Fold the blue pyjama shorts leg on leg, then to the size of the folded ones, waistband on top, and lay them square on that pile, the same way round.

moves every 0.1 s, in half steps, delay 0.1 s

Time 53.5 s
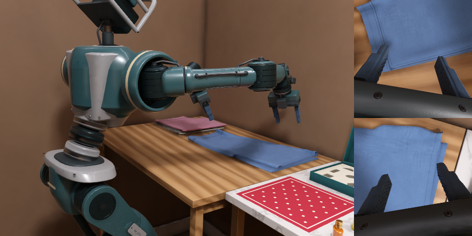C513 R613584585533592522582484445070e562530507 L539586611541588524517518403070e459557642

R488520536508520503500 L531518463495482489500
R489520535508520503500 L532516464497482489500e528508468
R488520536508518503500 L532518464497482489500e526508467
R488520536507516504500 L532518464497482489500e525512465
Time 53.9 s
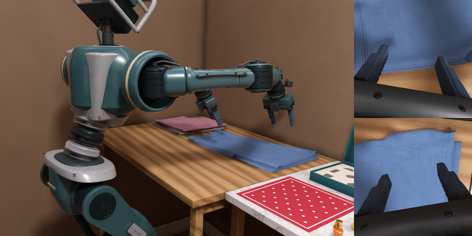C513 R610588593534591523574489434070e562531512 L545589604545586526530513406070e464559637

R488520536506516503500 L531520465497484489500
R488522534507516502500 L531520468496484490500
R489522532507516502500 L529520470496486490500
R491524528506512503500 L526522472497490491500
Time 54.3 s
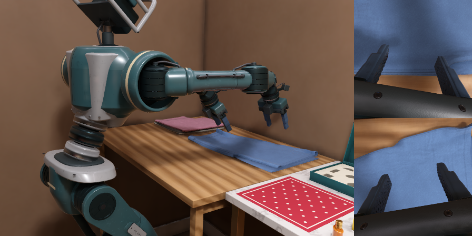C513 R608593601535591523565494424070e560534519 L552593596548583530543508410070e469562628

R491524525503510503500 L525524477499492493500
R492526521503508503500 L523526478497492494500
R494528520503506500500 L522528479497494494500
R494528520503506500500 L522528482499496496500
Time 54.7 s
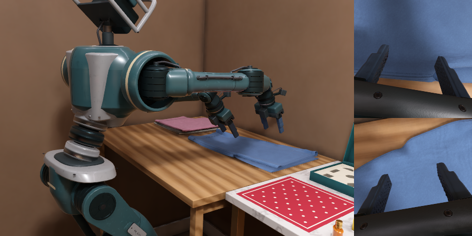C513 R606599607535591523558498419070e558538526 L558599590550580532550503414070e473565620

R491528520501504501500 L522528482499496496500
R494528517501504501500 L522528482499496496500
R494526517503504500500 L520526484499496496500
R495516510503504500500 L513516490
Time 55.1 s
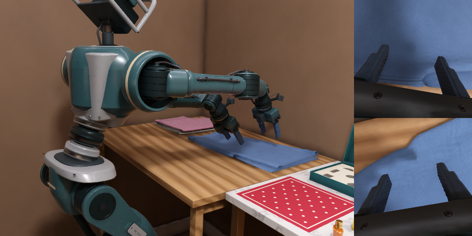C513 R604605611535591523555500417070e556541530 L563605586552579533553500415070e475567614

hold
hold
R501504499 L499506501
R500510500 L500510500
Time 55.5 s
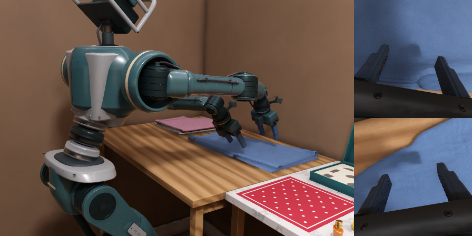C513 R604607612536590524554501416070e556542531 L564607586552579533554500416070e475568613

R500516500 L501514501
R500518500 L501516501
R500518500 L501518501
R500518500 L501516501e501498499
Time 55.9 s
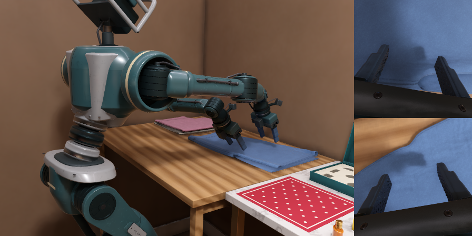C513 R604610612536590524554501416070e555544531 L564610586552579533554500416070e475569612

R500518500 L503516500
R500518500 L501516501
R500516503 L501516501
R500510503 L501510501
